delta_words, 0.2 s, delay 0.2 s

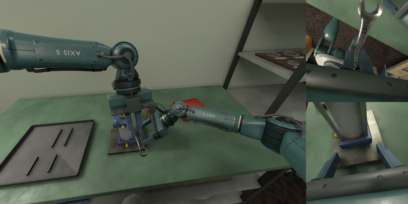R -51 472 381, -80 59 -11, -13 0 99, 85. L -50 301 252, 11 94 -33, 92 3 39, 12. Base. Camera 502, 0 61 80, 100 0 0

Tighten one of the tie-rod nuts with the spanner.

R right 4 down 29 near 4 tipright 3 L right 16 down 39 away 9 ccw 3 tipright 1 close 12
